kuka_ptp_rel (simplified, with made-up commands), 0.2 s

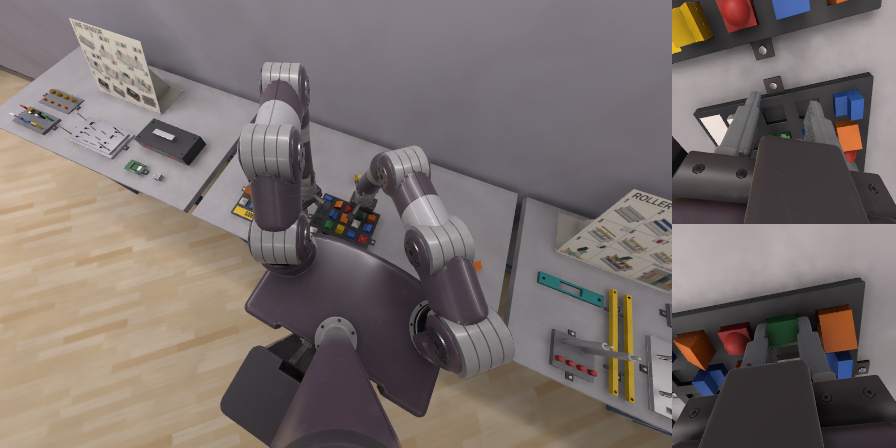R joints -44 75 3 83 0 18 41, 376 116 30, 1 0 -100, 6 -100 0, 30. L joints 26 44 37 112 0 -13 44, 287 299 72, 1 0 -100, 94 -34 1, 48. Torso joints 888. Base. Camera -8 29 888, 32 17 -93, 47 -88 0

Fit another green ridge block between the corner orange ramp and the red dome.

R: PTP_REL {A1 0.04, A2 0.03, A3 -0.02, A4 -0.05, A5 -0.07, A6 0.09, A7 0.02}
R: GRIP(44.5)
